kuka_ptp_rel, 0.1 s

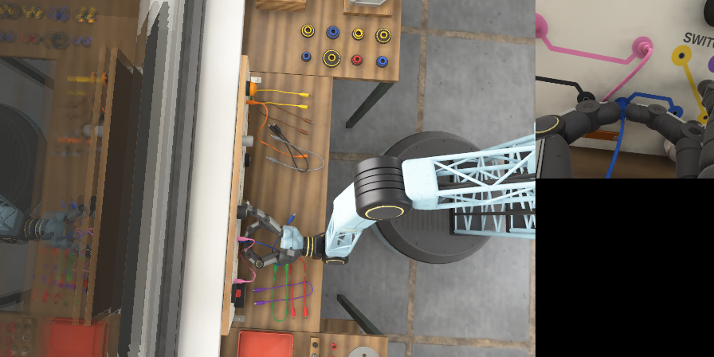R joints -4 98 20 83 4 -95 62, 851 189 94, 100 -7 4, -8 -99 14, 4, tips 0 -17 159, 30 98 175, 0 10 161, -30 99 175. Torso joints 807. Base. Camera 793 119 1467, 0 -9 -100, -100 -3 1

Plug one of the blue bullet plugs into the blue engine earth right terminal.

PTP_REL {A1 0.20, A2 -0.43, A3 0.29, A4 0.94, A5 0.30, A6 0.17, A7 -0.04}
GRIP(1.1)
SET_thumb({thumb_x 0.0, thumb_y -3.0, thumb_z 1.5})
SET_index({index_x 0.0, index_y 1.8, index_z -1.8})
SET_middle({middle_x 0.0, middle_y 6.5, middle_z 3.0})
SET_ring({ring_x 0.0, ring_y 2.9, ring_z -2.2})
